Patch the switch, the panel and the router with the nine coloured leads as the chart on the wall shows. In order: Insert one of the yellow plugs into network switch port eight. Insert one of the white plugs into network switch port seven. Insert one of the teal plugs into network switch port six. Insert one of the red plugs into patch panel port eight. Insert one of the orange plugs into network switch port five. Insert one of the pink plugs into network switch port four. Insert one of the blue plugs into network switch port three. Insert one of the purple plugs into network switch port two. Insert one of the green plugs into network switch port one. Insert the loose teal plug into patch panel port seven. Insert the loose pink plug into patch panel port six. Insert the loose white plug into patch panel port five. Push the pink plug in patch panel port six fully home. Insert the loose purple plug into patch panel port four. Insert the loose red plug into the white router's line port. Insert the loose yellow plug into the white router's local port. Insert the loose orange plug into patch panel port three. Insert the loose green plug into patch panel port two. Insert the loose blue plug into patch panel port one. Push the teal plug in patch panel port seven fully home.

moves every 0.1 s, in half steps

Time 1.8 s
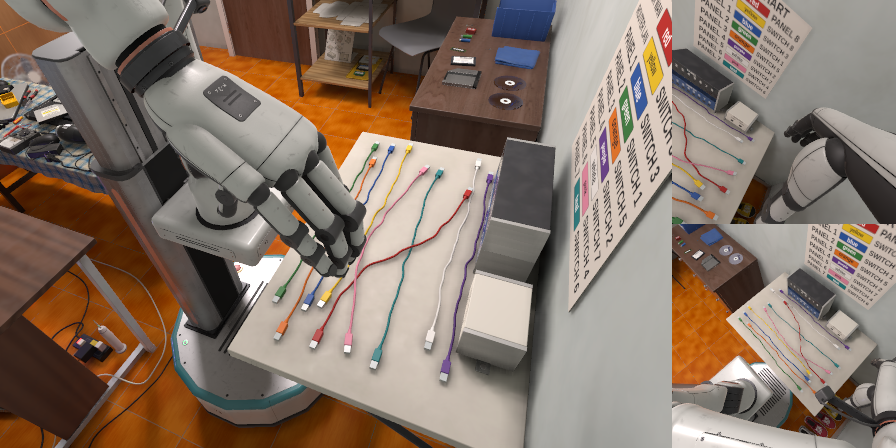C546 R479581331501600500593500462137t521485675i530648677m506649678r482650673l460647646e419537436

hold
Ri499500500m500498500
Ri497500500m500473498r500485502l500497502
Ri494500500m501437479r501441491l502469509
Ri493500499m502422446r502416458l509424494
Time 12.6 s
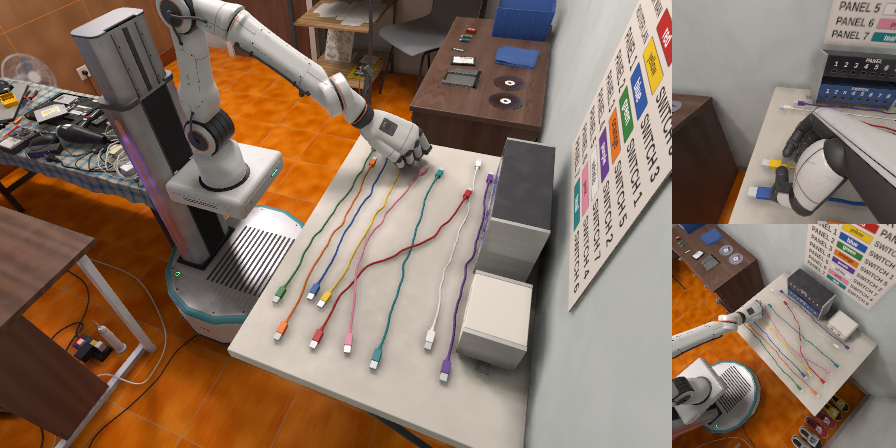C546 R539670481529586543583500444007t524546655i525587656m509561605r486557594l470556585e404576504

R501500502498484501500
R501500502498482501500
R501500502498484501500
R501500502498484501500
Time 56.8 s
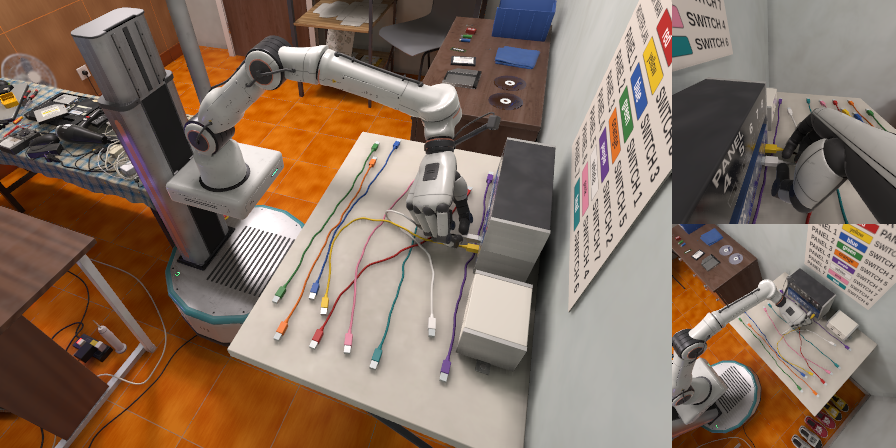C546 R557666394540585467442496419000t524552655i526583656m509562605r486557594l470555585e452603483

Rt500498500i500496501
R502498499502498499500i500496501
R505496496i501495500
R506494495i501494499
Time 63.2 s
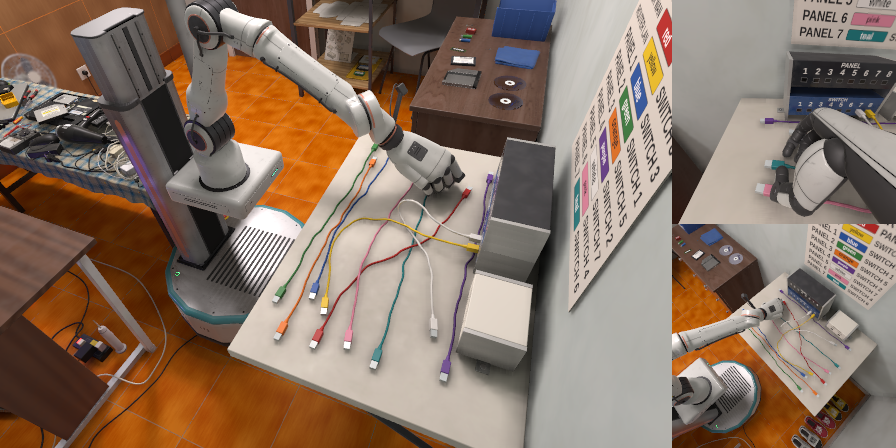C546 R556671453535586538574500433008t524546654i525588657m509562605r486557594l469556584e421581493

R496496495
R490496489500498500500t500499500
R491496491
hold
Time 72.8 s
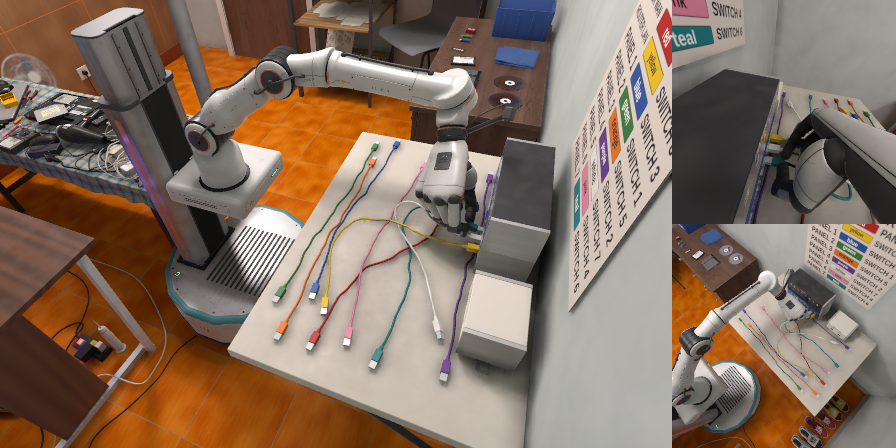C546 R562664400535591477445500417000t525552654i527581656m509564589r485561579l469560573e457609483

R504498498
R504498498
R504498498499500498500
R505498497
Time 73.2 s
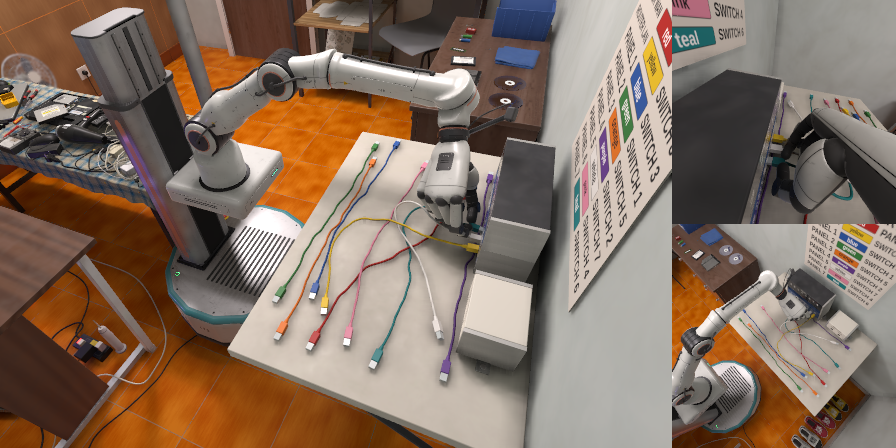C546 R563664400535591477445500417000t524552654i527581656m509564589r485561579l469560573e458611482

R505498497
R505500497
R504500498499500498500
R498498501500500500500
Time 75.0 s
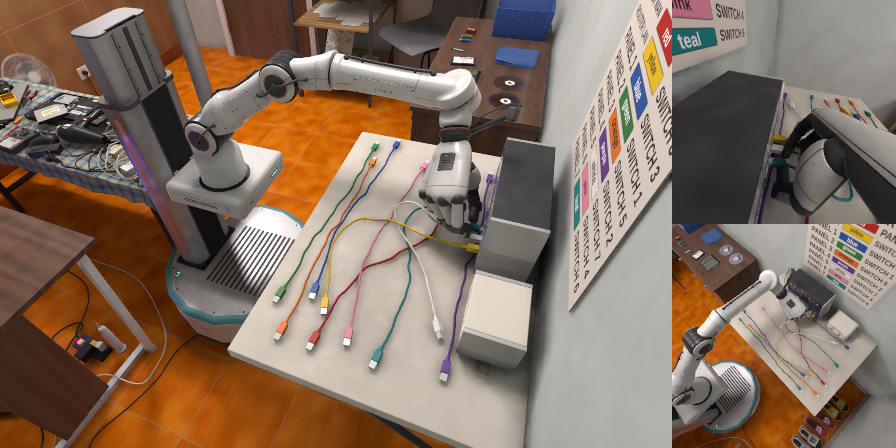C546 R563664400535591477444500417004t524548654i527583656m509564589r485561579l469560573e459612482

R496502500499500498500i499503501
R489504501i499503501
R486504502498500496500t500500499i499504501r501500500l499500500
R486502502
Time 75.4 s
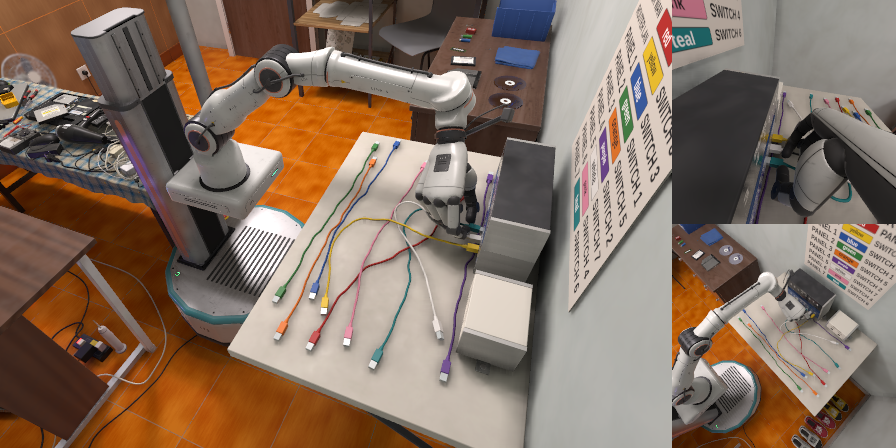C546 R562665400537590475444500417007t524547654i526585656m509564589r486561579l468560573e457608483

R486504504498500496500i500502501
R486506502
R487504502499500498500i500501501r499500500l501500500
hold
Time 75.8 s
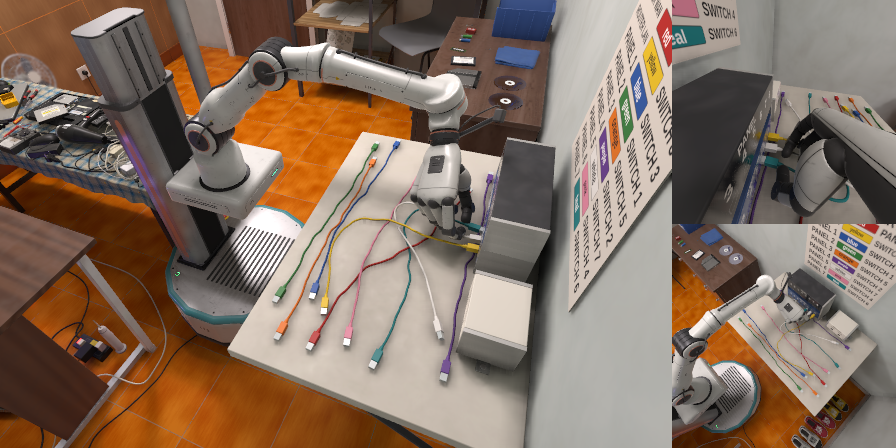C546 R560666400539589474445500417007t524547654i527585656m509564589r486561579l468560573e454604484

Rt501501501m500500501r499500501l501500501
hold
hold
hold
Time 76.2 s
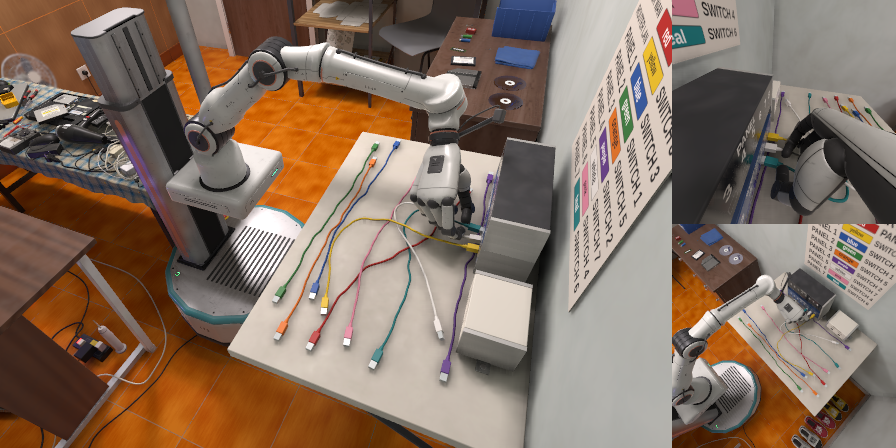C546 R560666400538589474445500417006t524548654i527585657m509565590r485561580l468560573e453604484

hold
hold
Rt500501500i498500500m500498508r500497507l502497506
Rt500505500i499496500m500497516r500496513l502496511
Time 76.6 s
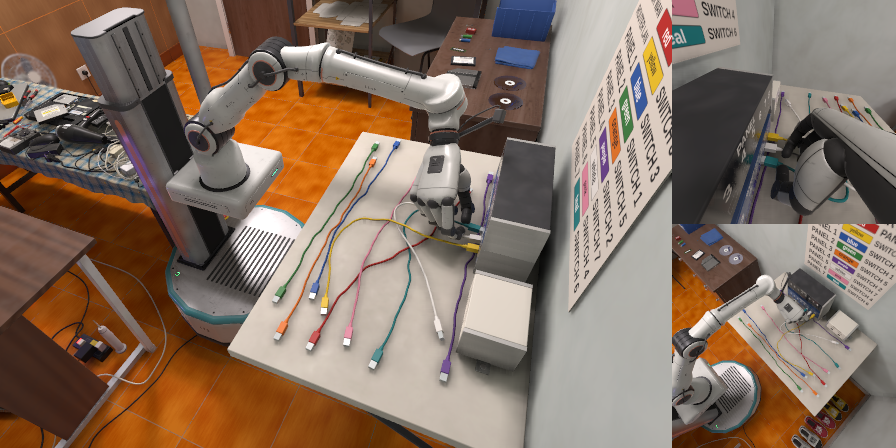C546 R560666400538589474445500417004t524548654i526585656m509563594r486559584l469558577e454604484

Ri499496500
Ri500496500r500499507
Rt500503500i500495500
Rt500503500
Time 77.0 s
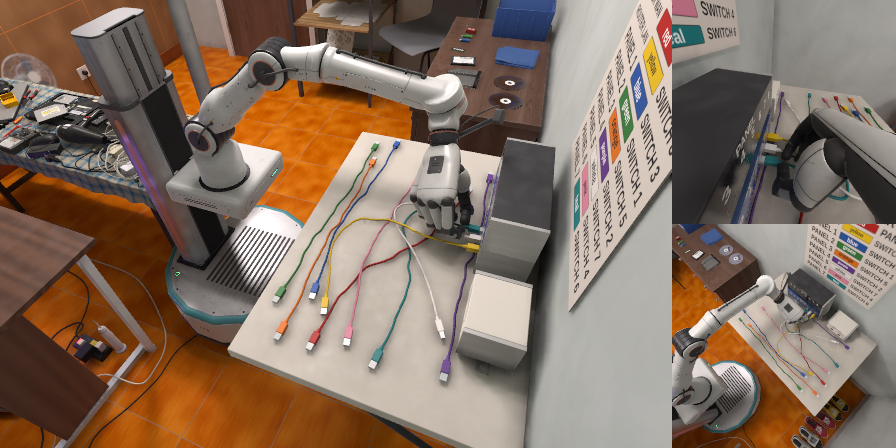C546 R560666400538589474445500417000t524553655i526580657m509561605r486557594l470556584e453604484

Rt500503500i501495500
Rt500498500i501495500
Ri501495500
R502498499t500502499i500499499
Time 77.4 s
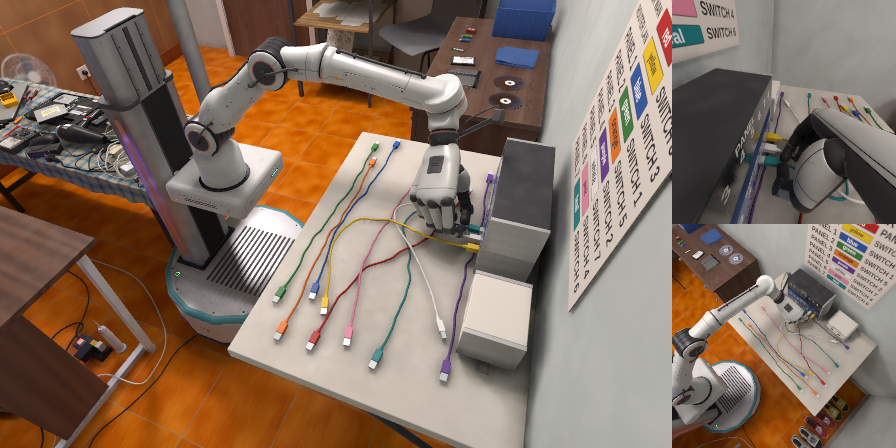C546 R559666400538589474444500417000t524552655i527576657m509561605r486557594l470556584e453604484

R504496500502500499500t501510496i501494496m500500497r500500497l501500498
R508496498t502516493i502489492m500499495r500500496l501500496
R509496496500500500500t503518492i503485491r500500496
R510498493m500500495r500500496l501501496
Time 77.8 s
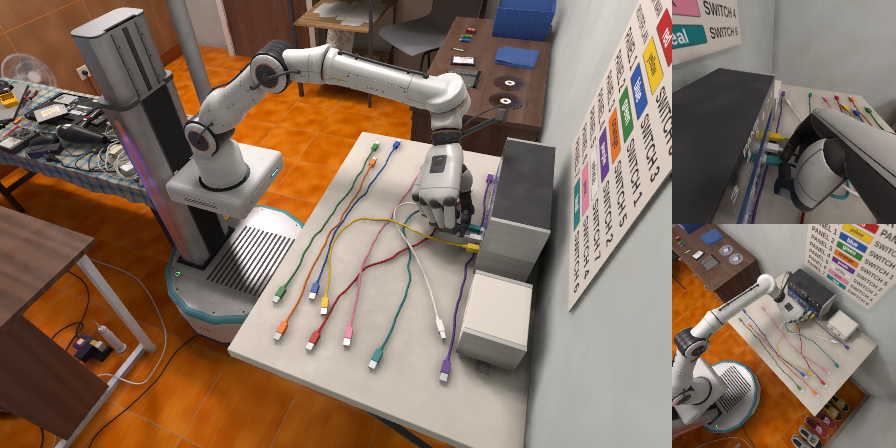C546 R561666400538589475444501417000t522555654i526576656m509561601r486557590l470556581e455606484

R512496492t504516492m500500495r500500496l501501496
R515496490r500501496
R518496491m500500496r500501496l500501497
R514498493m500500496r500501496l500501497
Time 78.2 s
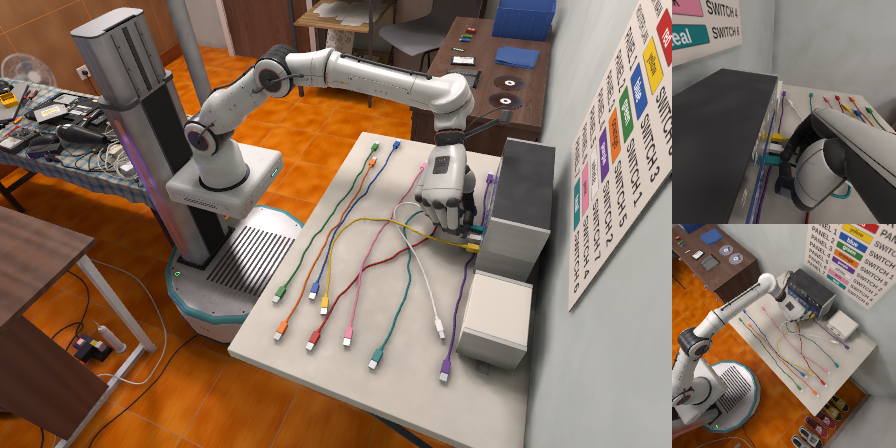C546 R562666400538589475444501417000t522556654i526576656m510561595r486557585l470557576e457609483

R514496493
Rm500501496r500501496l500501497
hold
hold
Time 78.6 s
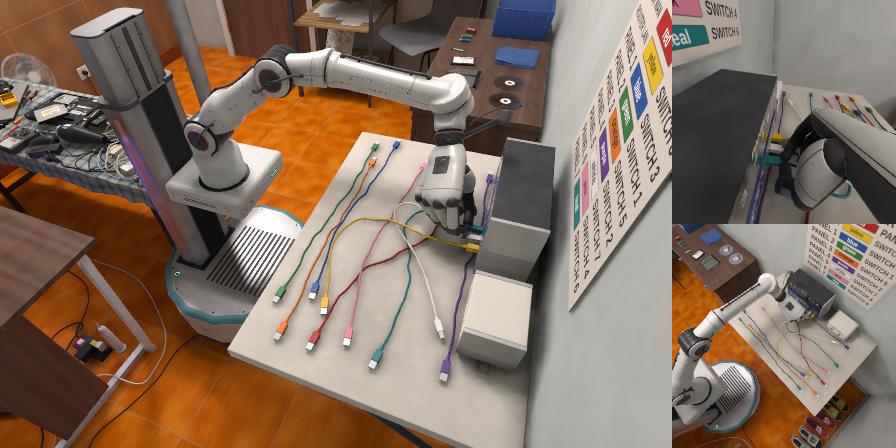C546 R562666400538589475444501417000t522556654i526576656m510562591r486558581l469559573e457609483

Rm500502498r499502499l500501499
hold
R513496494t505514492i503486493
R509496496t504506495i501494496m500498504r500499502l501498503
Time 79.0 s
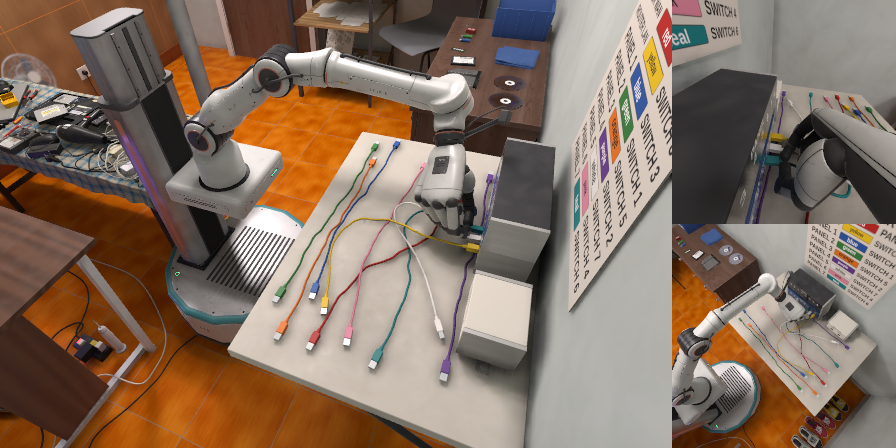C546 R562666400538589475443501418000t523556654i529576656m510564589r485560580l469559573e457608483

R505494497t503495500i499506500m499498512r500498509l501498504
R504492500t501490501i496511501m499500511r500498508l501498506
R497492504t502489502i497512502m499500509l500499505
R492486506t503489502i498510502m500501505r500500503l500499503
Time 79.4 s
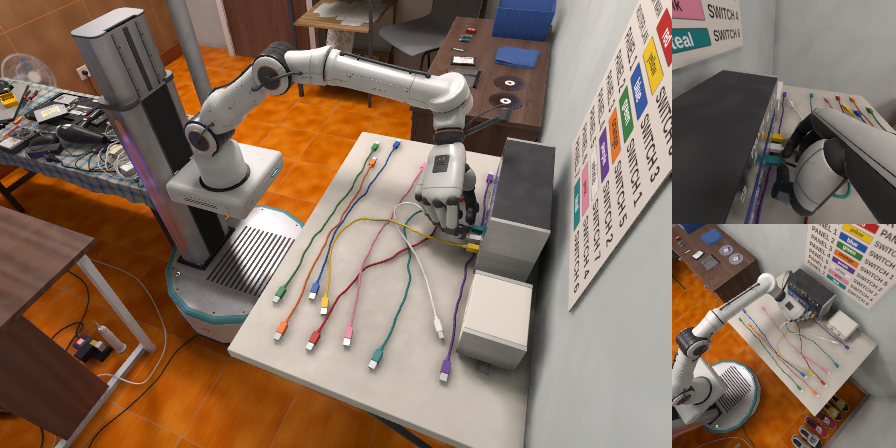C546 R562665400538589475444501417007t524547655i525587656m509562602r486557589l469557579e456607483

R488478508t501495500i498507501r500500503l500500502
R483462510t500500499i499503500m500500503r500500503l501500502
R478446515i500498500r500500503l501500502
R468432517t500502500r500500503l500500502
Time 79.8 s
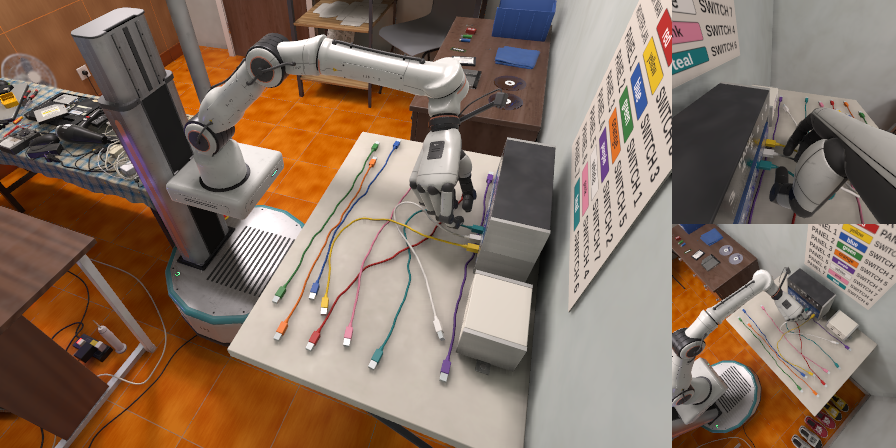C546 R558656403539589475444501417010t525545654i524590657m509562605r486557592l469556582e452603485

R463430524499492498500l500500502
R464450532498478496500
R468468540497468495500l501499501
R470480545497462493500l501499501
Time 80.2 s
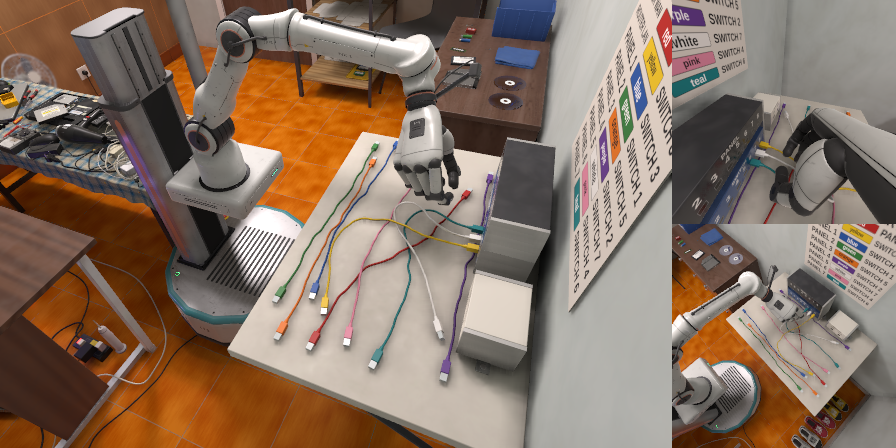C546 R551646411546587481461500408009t525546655i525589657m509562605r486557594l469556584e437589491

R472488553498454490500l501499501
R480498556498446487500
R497504550498442487500
R513506541501446488500
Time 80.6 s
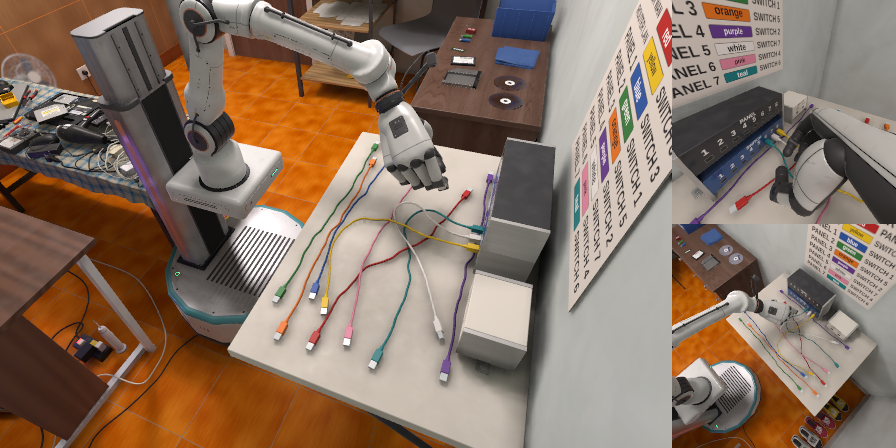C546 R550646423557582500500500400009t525546654i525589657m509562605r486557594l470555584e418579497

R522504527501456488500
R526502517502464490500
R528504513503468492500
R528512511503470492500
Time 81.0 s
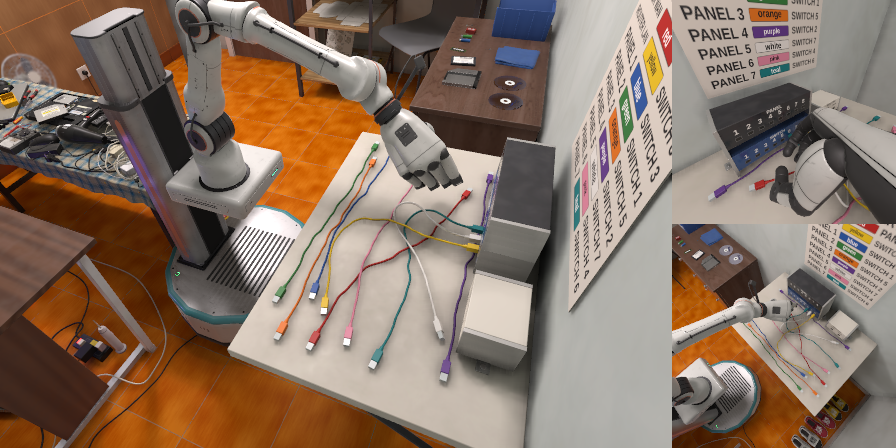C546 R556647428559579515524500403009t525546654i525589657m509562605r486557594l470555584e416579496

R527520509503474492500
R526526508503476492500
R526526508503478492500
R524534504502480495500
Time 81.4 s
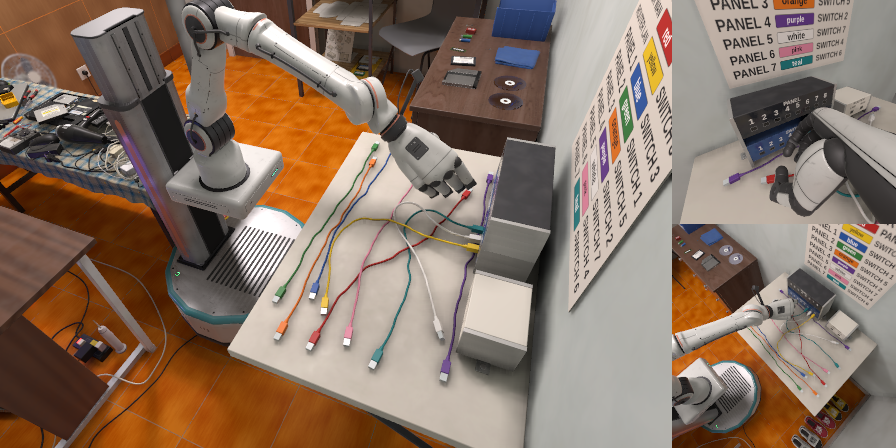C546 R562653431559576528544500410009t525546654i525589657m509562605r486557594l470555584e420581492

R520552504502484495500
R513562505502488495500
R505552502
R502532499
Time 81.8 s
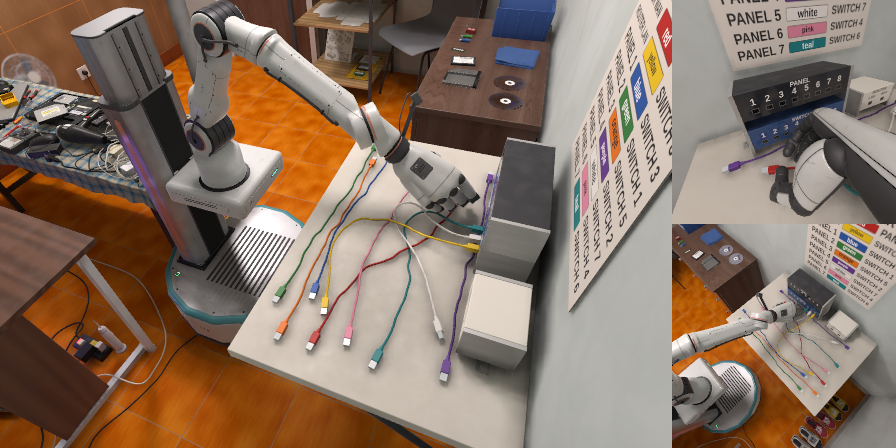C546 R565665432558574533550499414009t525546654i525589657m509562605r486557594l470555584e425584488

R500514500
hold
hold
hold
hold
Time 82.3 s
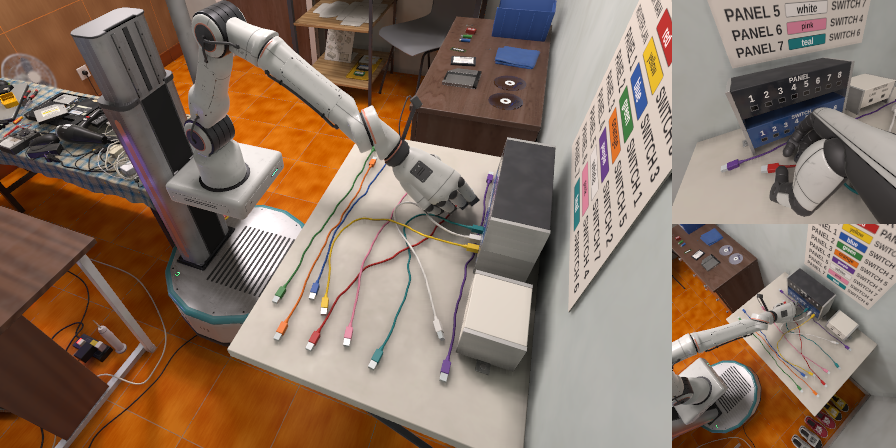C546 R565666432558574533550499413009t525546654i525589657m509562605r486557594l470555584e426584487

R503500501500498500500
R506504504
R507506506
R507504506
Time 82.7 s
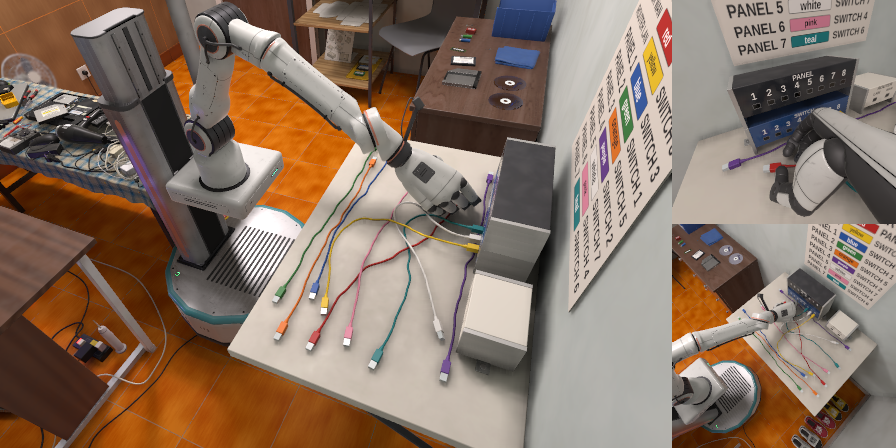C546 R566667432558574534551500414009t525546654i525589657m509562605r486557594l470555584e427585487

R507504506
R507504506
R507504506
R506504504
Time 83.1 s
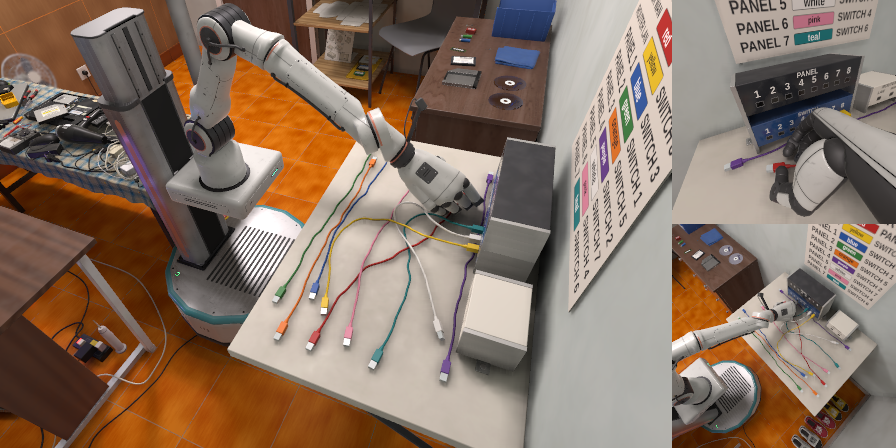C546 R568668433558574534551500414009t525546654i525589657m509562605r486557594l470555584e428586487

R504506505
R504506505500498500500
R506506504
R506506504
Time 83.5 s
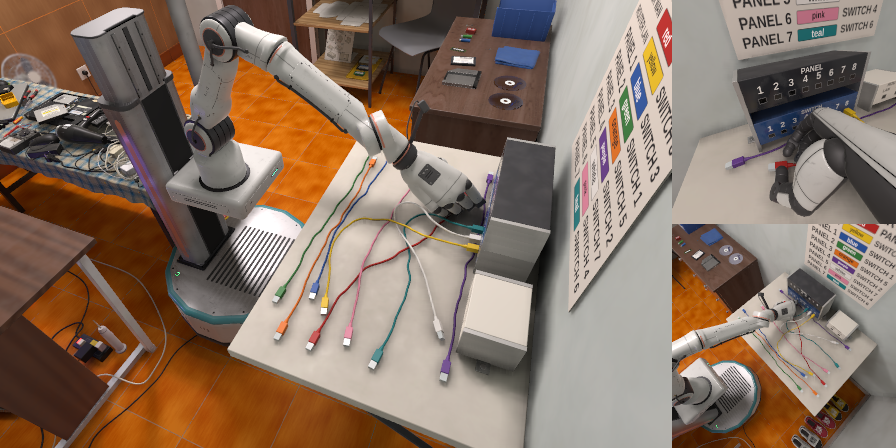C546 R570670434557575534552500414009t525546654i525589657m509562605r486557594l470555584e430586486

R504506505
R505510506502500499500
R507512506l500500501
R498498501500500500500
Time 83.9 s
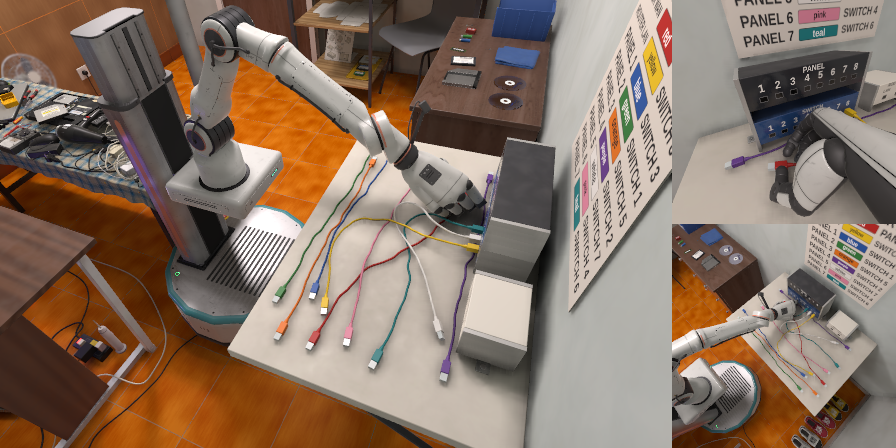C546 R570671434557575532551498414009t525546654i525589657m509562605r486557594l470555584e431587486

R496496502502500499500
hold
hold
R501498502504498498500
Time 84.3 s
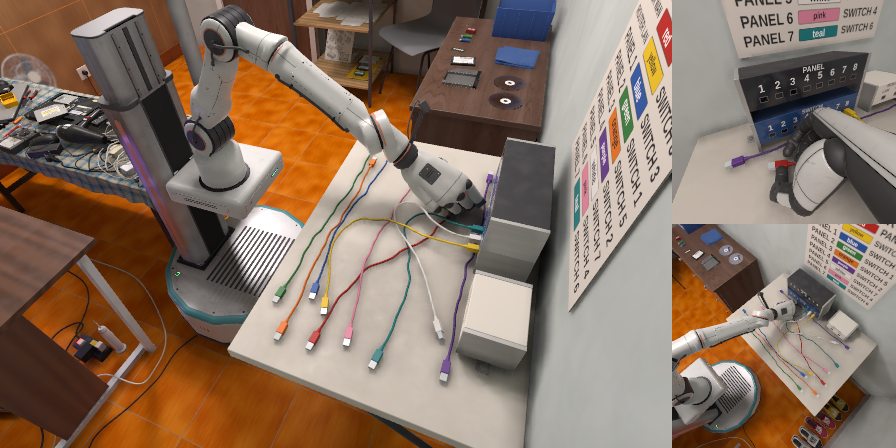C546 R570670434557575533551499414009t525546654i525589657m509562605r486557594l470555585e430587487

hold
hold
R500500504502502504500l501501500
R500500504500506509500
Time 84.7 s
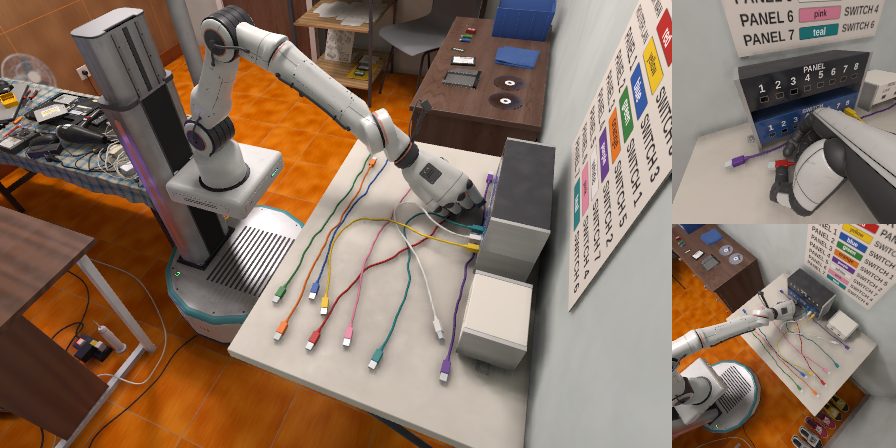C546 R570671434555577533550500414008t525546654i525589657m509562605r486557594l470556585e430587487

R503500505496508511500
R503498505496506511500
R504498503494508512500
R503502501494508510500l500499500
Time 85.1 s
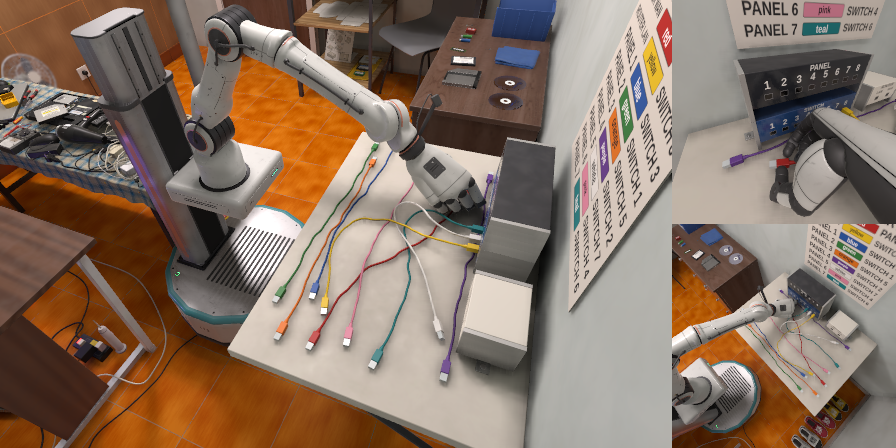C546 R571672435550582527545502411008t525546654i525589657m509562605r486557594l470556585e432587488

R504502503494506507500
hold
R500500500499500503500
hold
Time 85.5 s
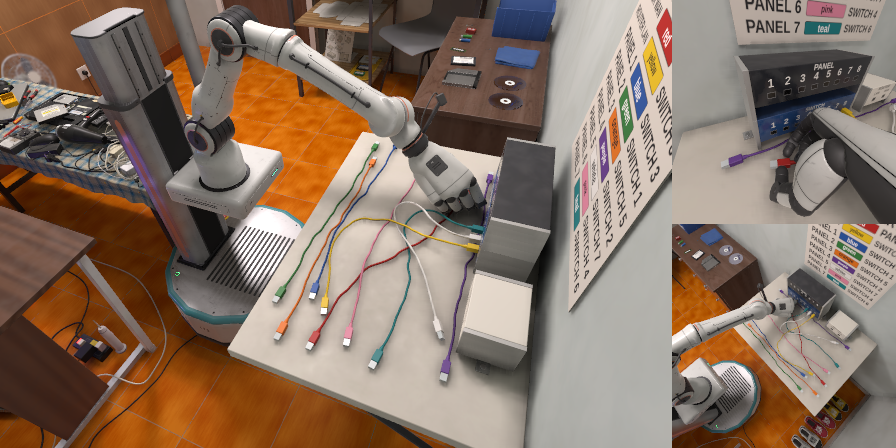C546 R571672435548584525543502410008t525546654i525589657m509562605r486557594l470555585e433588489

R498498501
Rt500504500i501495500
hold
Ri501494499
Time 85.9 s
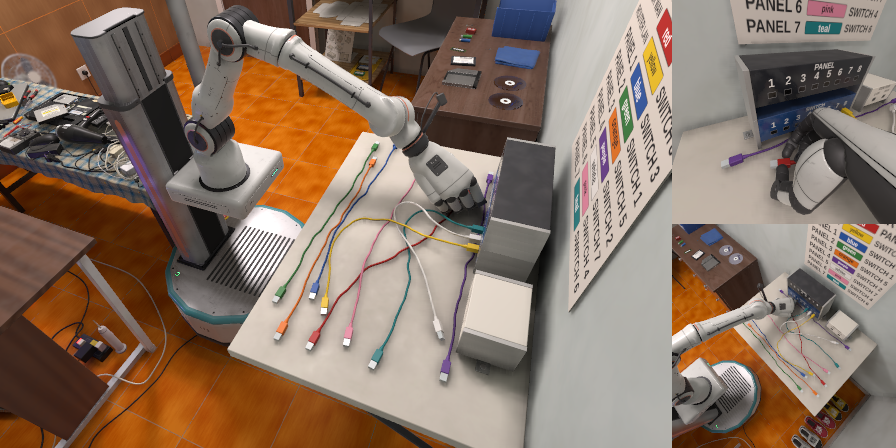C546 R571672435548584525543502410004t525549655i525585657m509562605r486557594l470555585e433588489

Rt499503500i500494499
Rt500499500i500499499
Rt500502498i500497498m500500498r500500498l500500498
Rt501506496i501494496m500499495r500500496l501500496
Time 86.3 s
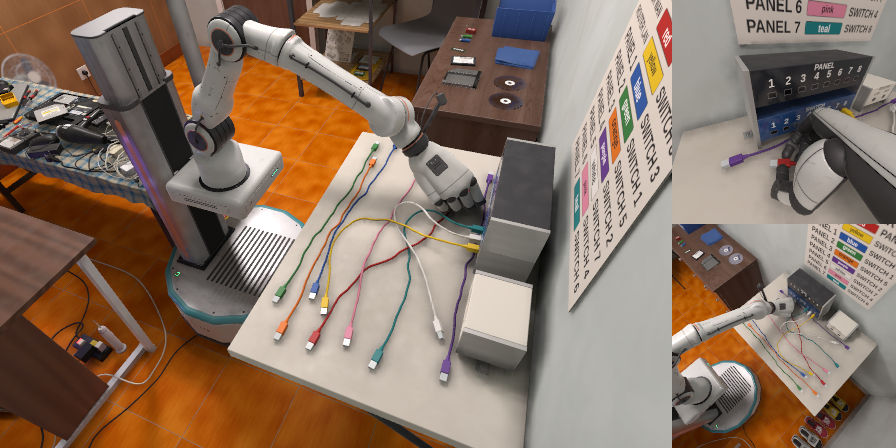C546 R571672435548584525543502410003t525549655i526583656m509562605r486557594l470555585e433588489

Rt501508496i501492496r500500496
R498494501t501508497i502492497m500500495r500500496l501501496
R496484502i501492497m500500495r500500496l501501496
R492476502500496500500r500500496
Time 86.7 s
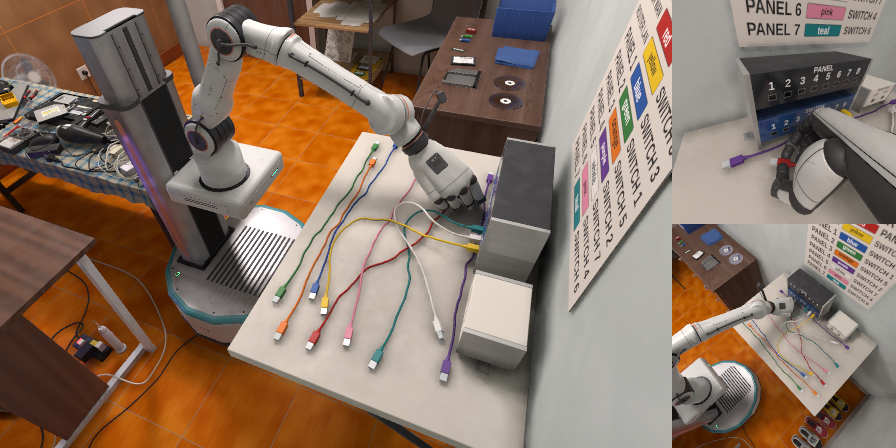C546 R571670435548584525544502410000t525551654i526581656m509562598r486557588l470556579e433587489

R482478504498486501500t500508497m500500496r500501496l500501497
R475488508498480501500i501492496m500500496r500501496l500501497
R471500509497478499500
R473514508499480498500m500500496r500501496l500501497
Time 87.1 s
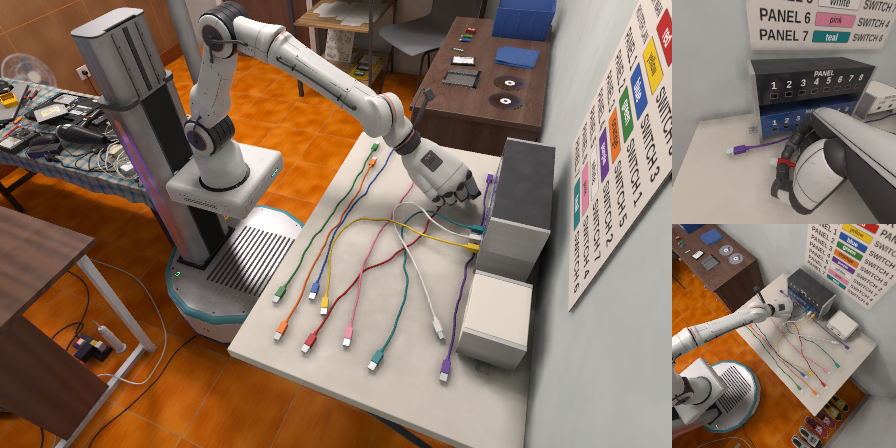C546 R565669437544585530556500417000t525551654i526581656m509561593r486558583l470557575e429585489

R482518504500488500500
R491516500m500501497r499501497l500501498
hold
Rm500502498r499502499l500501499
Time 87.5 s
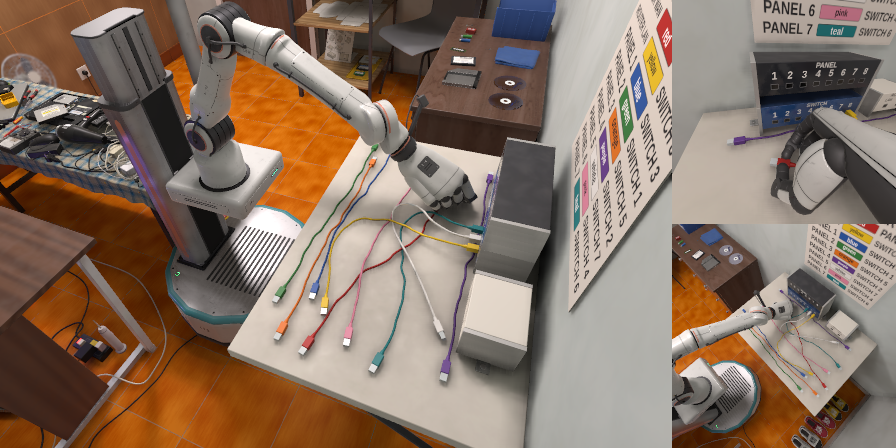C546 R564672437543585531559500419000t525551654i526581656m509562590r486559580l469559573e428585488

hold
hold
Rr500502499
hold
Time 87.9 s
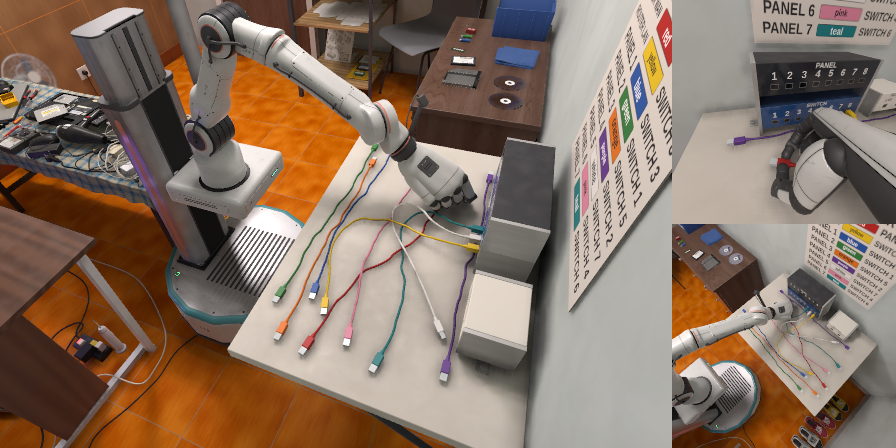C546 R564672437543585531559500419000t525551654i526581656m509564589r486561580l469559572e428585488

Rt500507497i501493497r500501499
Rt500503499i501497499
Rt500499500i500501500r500499500
hold
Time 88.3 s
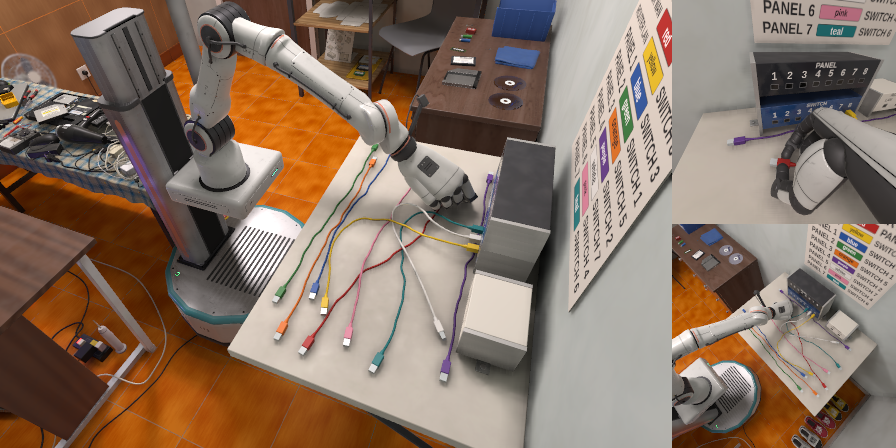C546 R564672437543585531559500419001t525550654i526582656m509564589r486561579l469559572e428585488

Rt500498500i499502500
Rt500498500i499502500
Rt500496500i499503500
Rt500497500
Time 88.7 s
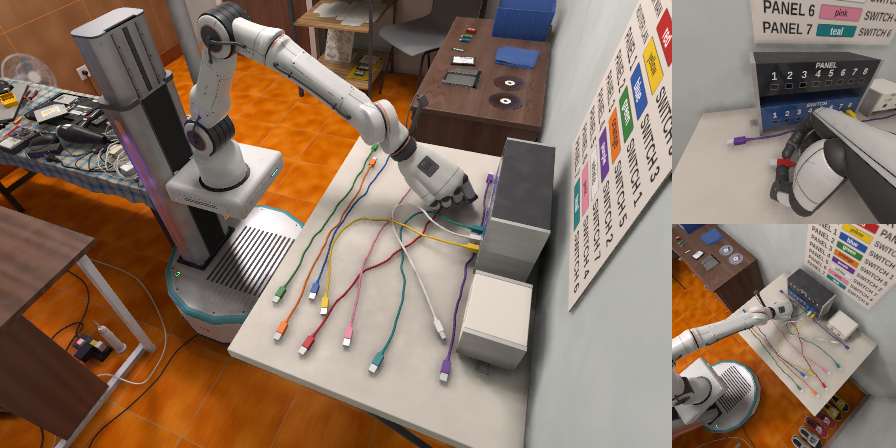C546 R564672437543585531559500419007t525547654i525585657m509564589r486560580l469559572e428585488

Ri500503500m500498507r500500505l501498505
Rm500499508r500498505l500498504
R498498501500498500500m500499508r500498510l501497508
R496498495500492500500m500500509r500498507l500499505
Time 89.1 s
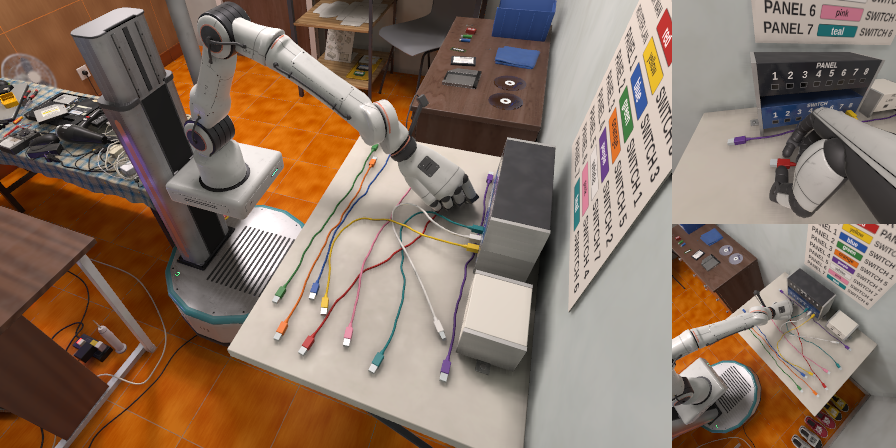C546 R564672437542585532560500420008t525545654i525587657m509562597r486558588l469556579e428585488

R493496490500484500500m500500508r500499506l501500504
R491494486500480500500t499500501m500500507r500500503l501500502
R490494485498478501500r500500503l501500502
R491494486500478500500l500500502
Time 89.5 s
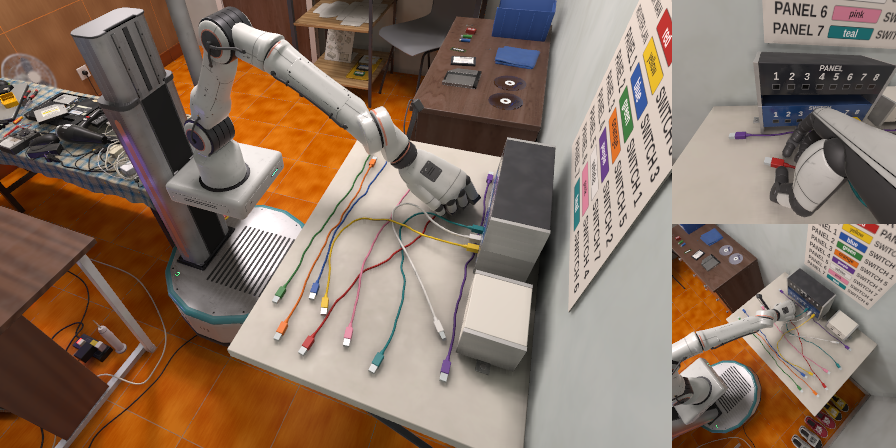C546 R562672435536586537572500430008t524545655i525588657m509562605r486557593l470556582e429587485

R493494486500480500500l500500502
R494496492500486500500
Rl501499501
hold
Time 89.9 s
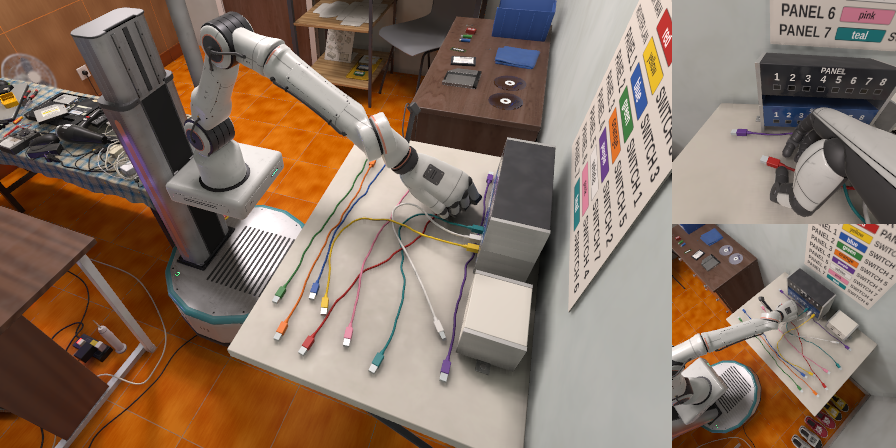C546 R561671434533586540577500436008t524545655i525588657m509562605r486557594l470555584e430588482

hold
Rt500502500i500498500
R499498503500506500500t500502499i500498499
R500500504500514500500t500501500i500499500
R502500508500518500500t500502499i500498499
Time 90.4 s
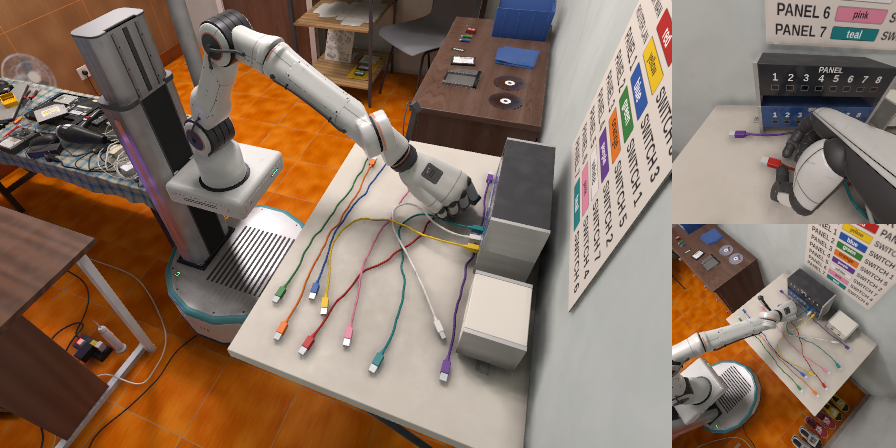C546 R562671434536585538573500431006t524547655i525586656m509562605r486557594l470555584e430588483

R502500510500518500500t501505498i501495498m500500496r500500497l500501497
R502502508498516501500t500500499i500499500m499500500r500499500l500500501
R502502508498514501500t500499501r500500501l500500501
R501500506500510500500
